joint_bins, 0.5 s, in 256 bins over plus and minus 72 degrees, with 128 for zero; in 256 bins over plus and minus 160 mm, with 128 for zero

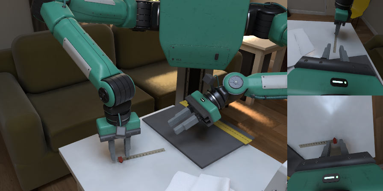R joints 108 34 -126 96 -77 64 24, 612 -206 25, 0 0 -100, 50 -86 0, 30. L joints 78 36 -95 121 -151 34 -127, 534 -57 88, 44 -77 -47, -87 -50 0, 30. Torso joints 500. Camera 1181 -32 543, -86 -16 -48, -18 98 0

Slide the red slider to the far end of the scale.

126 128 128 127 127 126 128 70 128 128 128 128 128 128 128 69 128
